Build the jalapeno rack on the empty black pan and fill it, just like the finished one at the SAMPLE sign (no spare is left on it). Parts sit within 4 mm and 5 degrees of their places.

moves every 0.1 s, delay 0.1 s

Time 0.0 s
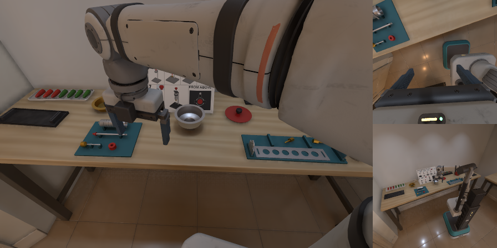C543 R472577320500600500596500473110e540516256 E516543

hold
R500498500
R500493500e500493500
R500486500e500485500
R500480500e500480500
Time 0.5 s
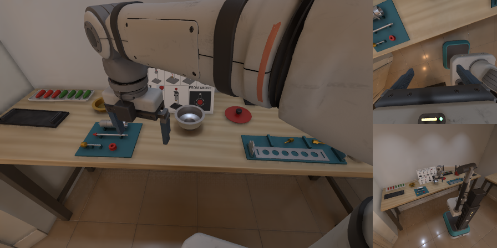C543 R472577320500600500596500473110e540516256 E516543

R500475500e500479500
R500474500e500479500
R500477500e500479500
R500480500e500479500
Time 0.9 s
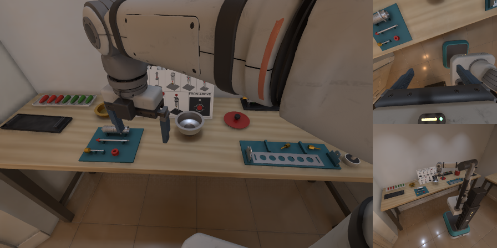C543 R472576320500600500596500473110e540516256 E516543

R500479500e500479500
R500479500e500479500
R500479500e500479500
R500479500e500479500
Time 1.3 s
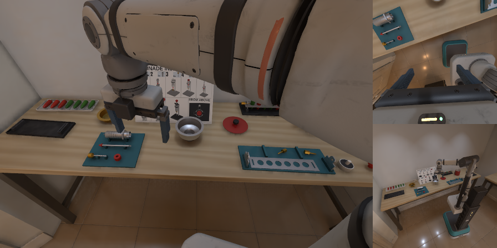C543 R472576320500600500596500473110e540516256 E516543

R500480500e500479500
R501480500e500479500
R501480500e500479500
R500482500e500479500
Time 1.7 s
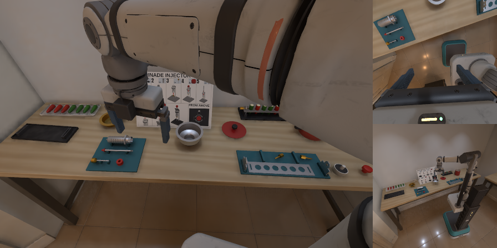C543 R472576320500600500596500473110e540516256 E516543

R500488500e500482500
R500495500
hold
hold
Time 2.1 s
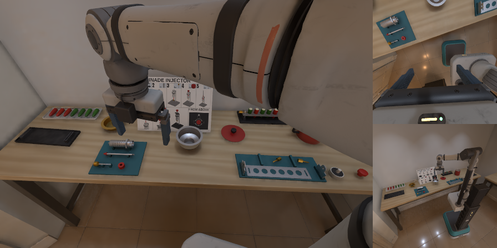C543 R472578320500600500596500473110e540516256 E516543

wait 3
B500500504
B500500510
B500500519
R499500499 B500500530
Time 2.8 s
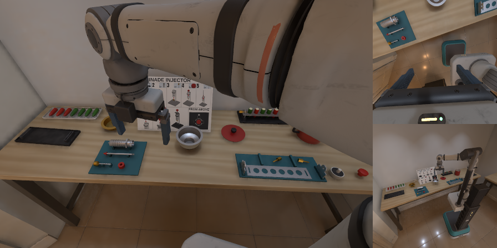C543 R472577320500600500596500473110e539516256 E516543

B500500540
B501500549
B501500558
B501500567
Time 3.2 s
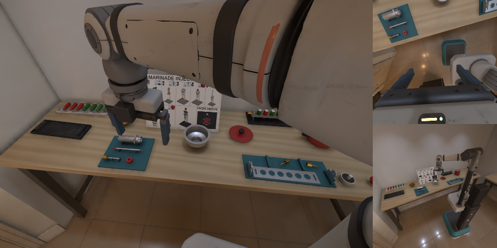C543 R472577320500600500596500473110e539516256 E516543

B500500576
R499499499 B500500584
B501500591
B501500598
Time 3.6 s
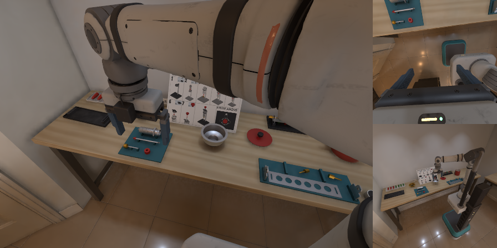C543 R472577320500600500596500473110e539516256 E516543

R500500500 B501500605
R500500499 B501500610
B502501613
R499500501500499500500 B502501616
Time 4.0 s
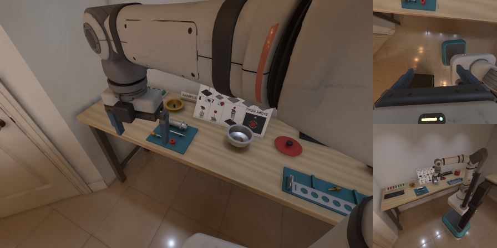C543 R472577320500600500596500473110e539516257 E516543

B500499620
B501501622
B502503620
B499498612
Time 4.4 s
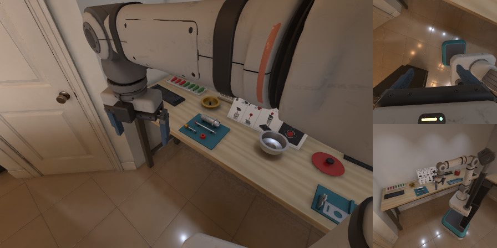C543 R471577320500600500597500474110e539516257 E516543

B498497611
B503502608
B501499604
B498494597
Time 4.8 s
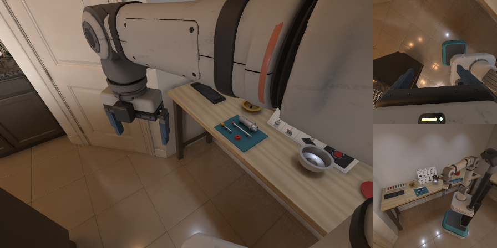C543 R472578319501600499597499474110e541516254 E516543

B500498596
R498502504 B501499593
B498494584
B499495580
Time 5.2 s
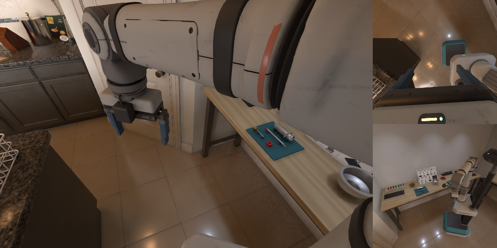C543 R472578320501600499597499474110e541516254 E516543

B502499575
B502496568
R502499499 B501494561
B503495557
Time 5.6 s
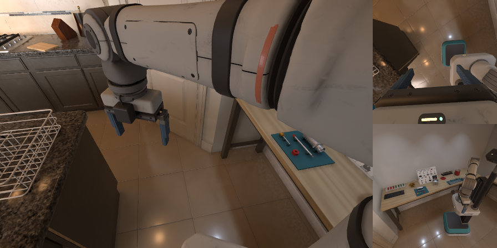C543 R472577320501600500597499474110e539516256 E516543

B503495552
B501494543
B502494535
R501500500500501500500 B503495525
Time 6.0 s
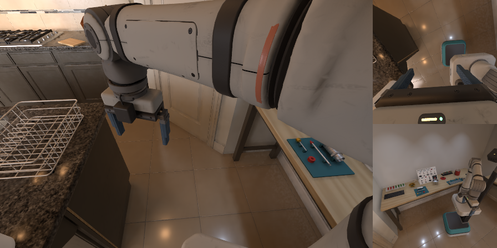C543 R472577320500600500597500474110e539516257 E516543

B504494516
R501500500 B508494511
B515494509
R500500503 B522494509
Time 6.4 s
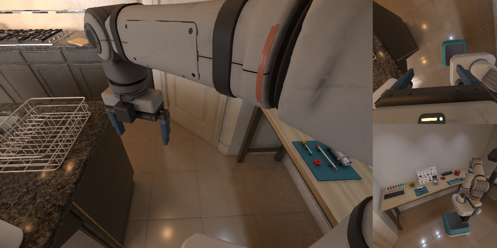C543 R472577320500600500596500473110e540516258 E516543

B530495510
B536495512
B542496514
B547497515
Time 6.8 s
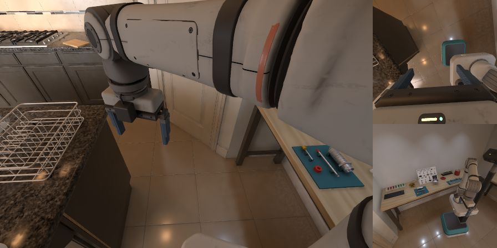C543 R472577320500600500596500473110e540516259 E516543

B551497516
B554498516
B555499516
B555499516
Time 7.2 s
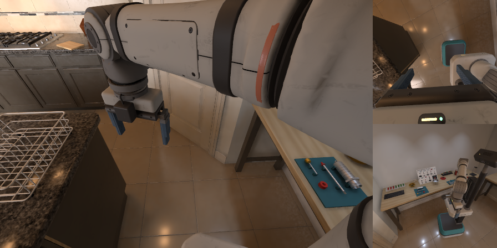C543 R472577320500600500596500473110e540516259 E516543

B555500516
B553501516
B550501516
B546502514
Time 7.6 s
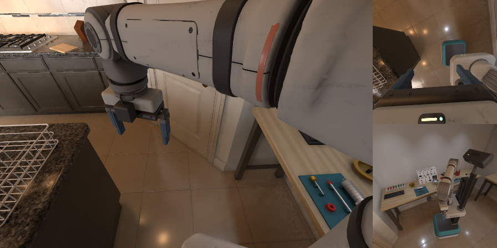C543 R472577320500600500596500473110e540516258 E516543

B541502514
B535503512
B528503510
B521503508
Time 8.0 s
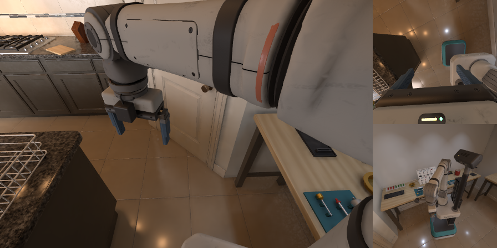C543 R472577320500600500596500473110e540516257 E516543

B513504505
hold
B502504497
B502504490
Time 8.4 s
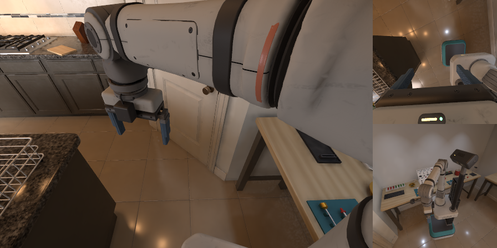C543 R472577320500600500596500473110e539516257 E516543

B503504479
R501500501 B504504464
B506504451
B507504440
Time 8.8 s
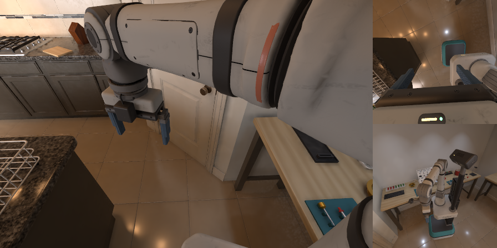C543 R472577320500600500596499473110e540516257 E516543

R501500501 B508504429
B509503419
B510503409
R501500501 B511503399
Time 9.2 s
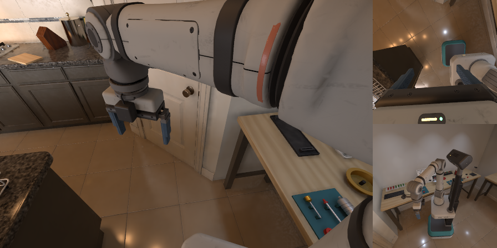C543 R472577320500600500596500473110e540516256 E516543

B511503391
R500500500500501500500 B512502383
B512502377
B512502373
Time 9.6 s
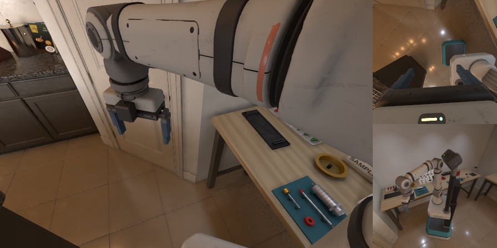C543 R472577321500600500596500472110e540516257 E516543

R499501500 B513501372
B514499372
B512501373
R497500498 B512500378
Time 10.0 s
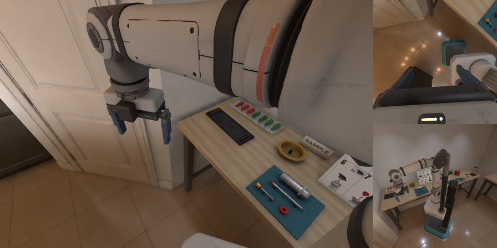C543 R472577321500600500596500472110e539516256 E516543

B515496385
B514497388
B512500393
B514495405
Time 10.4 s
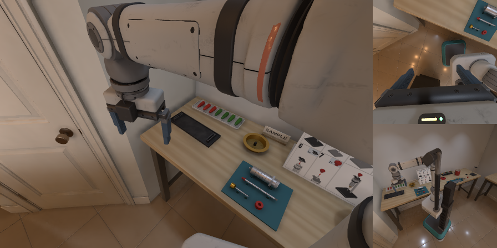C543 R472577321500600500596500472110e540516257 E516543

B514494414
R504499501 B510498422
B510495431
R500500500 B509493444
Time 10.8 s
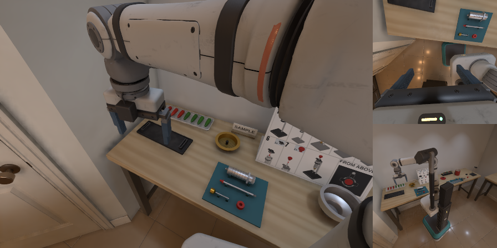C543 R473577321501600500596499472110e542516258 E516543

B506495451
R495500497500499500500 B505495458
B504493471
B502494481
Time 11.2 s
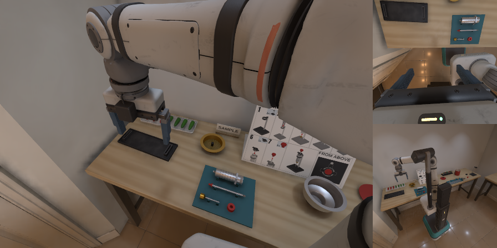C543 R472577320500600500596500473110e540516257 E516543

hold
R497501498
hold
hold
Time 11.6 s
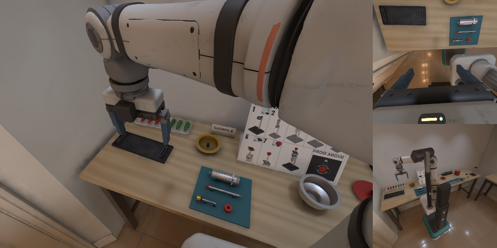C543 R472577320500600500596500473110e539516256 E516543

hold
hold
hold
hold
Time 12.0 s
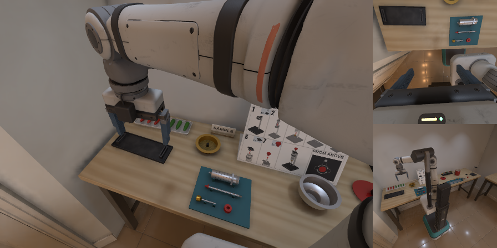C543 R472577320500600500596500473110e539516256 E516543

hold
R512497503500498500500 B500500500
R525496508499495500460
R538501511499492500460
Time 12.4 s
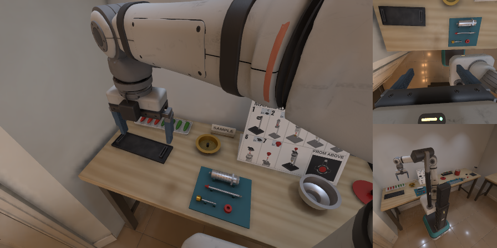C543 R477576322500600499597500477110e541516255 E516543

R546509514499490500460
R550512514498490500460
R551513513498489500460
R550514511499489500460
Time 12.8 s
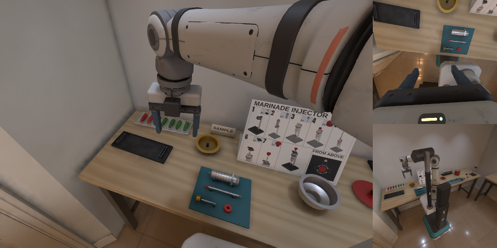C543 R498581328499600496600500492075e545516250 E516543

R550515508499489501500
R551516505499489501500
R551518503499488501500
R550519502499488501500
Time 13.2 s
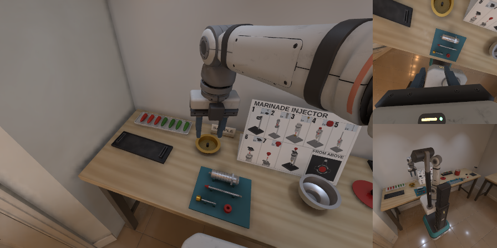C543 R520588330497600494600503509044e546516245 E516543

R550520500499488501500
R550520499499488501500
R550520497500488502500
R550521497500488502500
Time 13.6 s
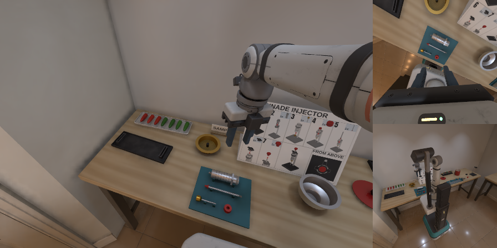C543 R541597330495600492596507526044e544516244 E516543

R550521496500488502500
R550521496500488503500
R550520494501488503500
R550520493501488502500
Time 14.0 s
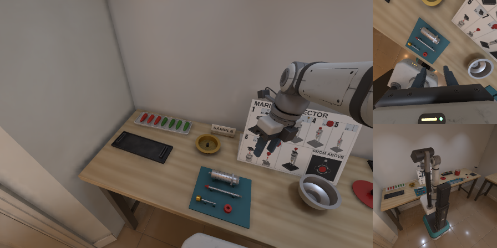C543 R562606328491599492590512543044e543516248 E516543

R550520493501488502500
R550520492501488503500
R550519491502489503500
R550518490503490502500
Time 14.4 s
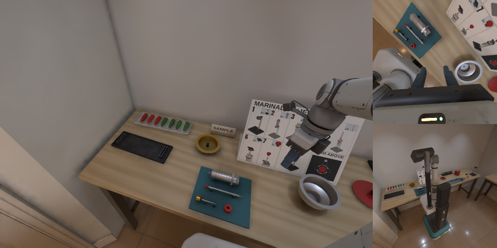C543 R584614324487599492580515558044e547516257 E516543

R550518489503490502500
R550518487502490502500
R549517485502490502500
R548516483503490502500
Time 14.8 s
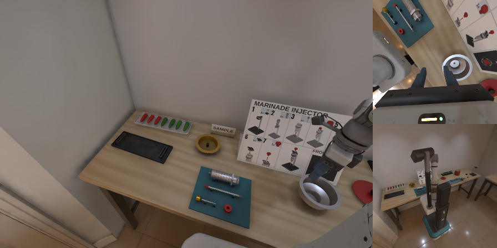C543 R605621319484598494570516570044e557518265 E516543

R548516481504491502500
R548516479503491501500
R547516477503491501500
R545515475504492501500
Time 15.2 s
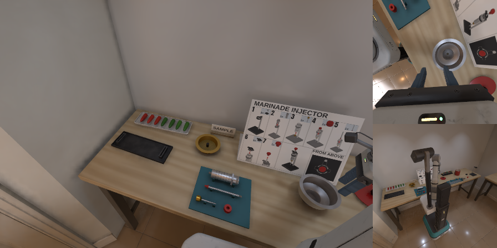C543 R625628310481598497559514579044e570521268 E516543

R545515474504492501500
R543516472504492501500
R541516470504492501500
R540516468504493500500
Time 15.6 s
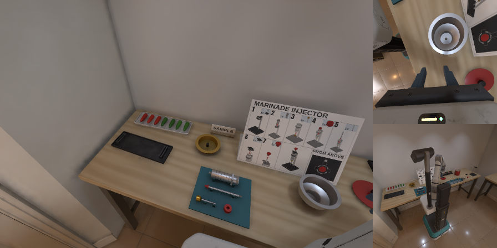C543 R646636296478598502548509587044e584526268 E516543

R538517466504493500500
R536517465504493500500
R536517464504493500500
R536516463504493500500
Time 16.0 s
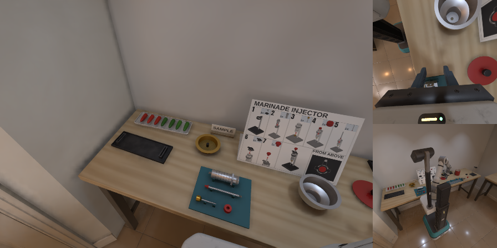C543 R660642283477597506540504592044e598532263 E516543

R534517465503493500500
R525519474502495500500
R514520485501497500500
R506513494501499499500
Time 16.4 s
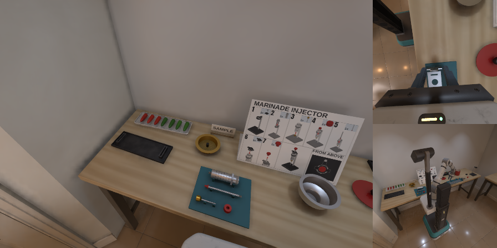C543 R671650271476597508533500595044e609540259 E516543

hold
hold
hold
hold
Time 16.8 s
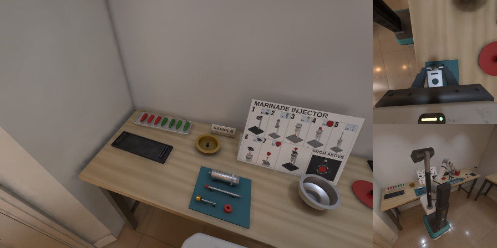C543 R671651271477597508532500595044e609540258 E516543

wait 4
R501502500
R501505499
R502509498
R502513498500501501500
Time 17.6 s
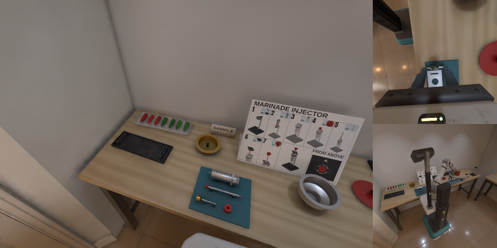C543 R671653271477597508533500595044e611541258 E516543

R502517499
R501519500
R501516500
R500511500
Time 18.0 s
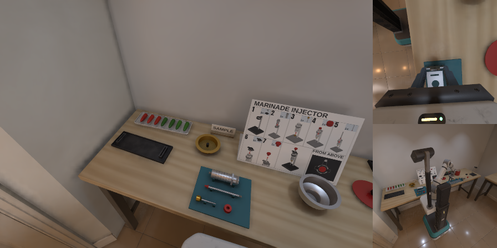C543 R672660270476597508533500594044e614545258 E516543

R500505500
hold
hold
R500500500499500500460
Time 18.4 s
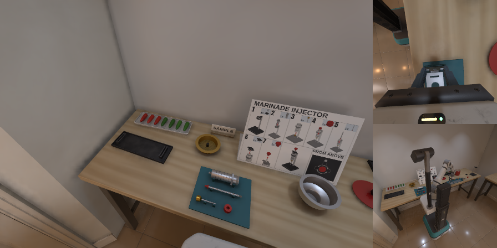C543 R672662270476597508533500594044e615546258 E516543

R500500500499500500460
R500500500500500500460
R500500499500500500461
hold
